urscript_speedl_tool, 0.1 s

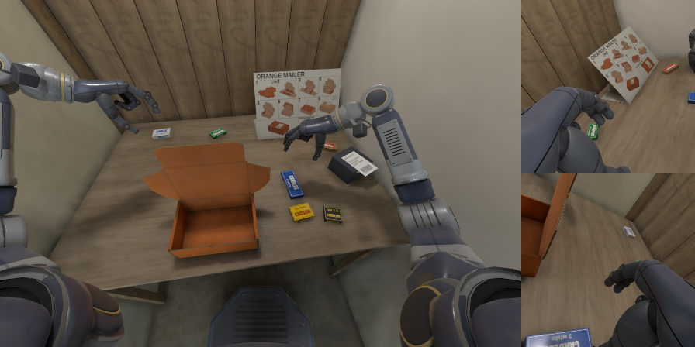R 133 392 422, -21 98 -4, -93 -18 33, 84, tips 15 -3 125, 24 96 125, 6 96 125, -10 40 66, -21 39 60. L -317 267 419, 43 90 3, -53 28 -80, 62, tips 15 -8 124, 24 -85 126, 6 -85 126, -10 -40 66, -21 -39 59. Base. Head 0 50. Camera 574, 0 77 64, 100 0 0

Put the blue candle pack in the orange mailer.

speedl(in_tool([0.000, 0.002, 0.149, 0.40, -0.06, -1.17]), a=5) # right
rq_move(32) # right
set_thumb([0.000, 0.000, 0.000]) # right
set_index([0.000, 0.000, 0.000]) # right
set_middle([0.000, 0.000, 0.000]) # right
set_ring([0.000, 0.000, 0.000]) # right
set_little([0.000, 0.000, 0.000]) # right
speedl(in_tool([0.000, 0.000, 0.000, 0.00, 0.00, 0.00]), a=5) # left
rq_move(90) # left
set_thumb([0.000, 0.000, 0.000]) # left
set_index([0.000, 0.000, 0.000]) # left
set_middle([0.000, 0.000, 0.000]) # left
set_ring([0.000, 0.000, 0.000]) # left
set_little([0.000, 0.000, 0.000]) # left
set_base([0.000, 0.000, 0.00])
set_head([0.00, 0.00])
